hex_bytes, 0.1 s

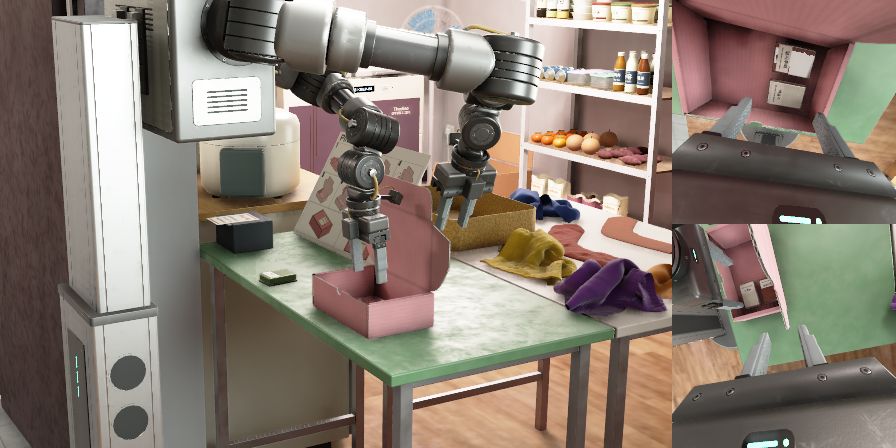R 219 477 1909, -18 93 31, 89 2 46, 39. L 65 595 1975, 9 100 3, 45 -1 -89, 86. Base. Camera 707, 0 24 97, 100 0 0

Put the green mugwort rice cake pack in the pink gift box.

800800800800800800A4C78F70E7B879D80391636F800800800
